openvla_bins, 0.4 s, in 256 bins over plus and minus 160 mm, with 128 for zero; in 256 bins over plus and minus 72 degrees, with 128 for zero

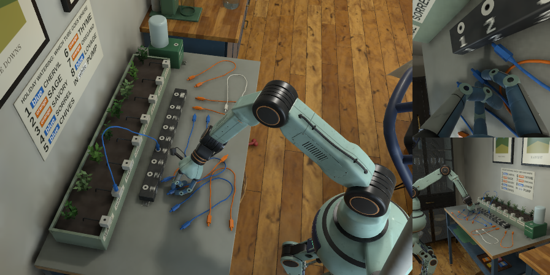R -117 192 1439, -56 75 36, 64 12 76, 19, tips 0 27 105, 13 2 146, -12 2 145. Base. Camera 2072, 1 -64 -77

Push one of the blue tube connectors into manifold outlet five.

128 117 115 129 127 129 6 128 127 127 128 128 128 128 128 128 128 128 128
